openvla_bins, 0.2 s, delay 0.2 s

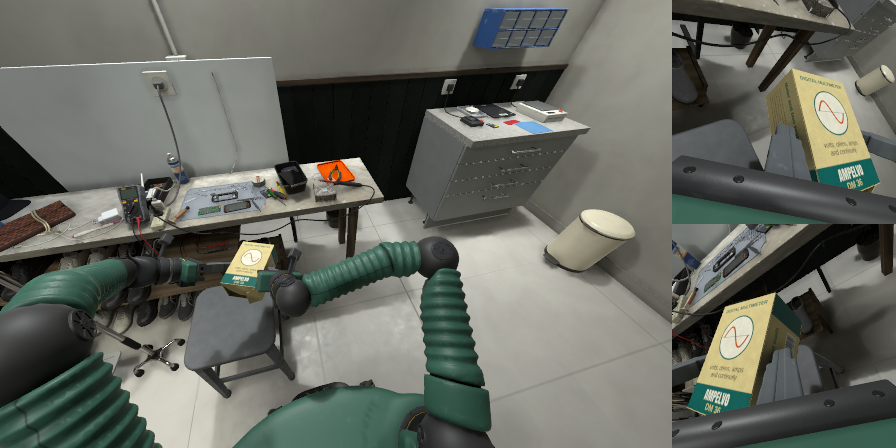R -201 148 695, -44 -1 90, 89 12 44, 0. L -335 134 707, 59 9 80, 80 6 -59, 0. Base. Head -14 45. Camera 1316, 0 -70 -71

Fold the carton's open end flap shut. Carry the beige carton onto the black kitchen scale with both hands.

153 118 105 128 143 143 1 157 112 112 128 143 143 0 128 128 128 128 128
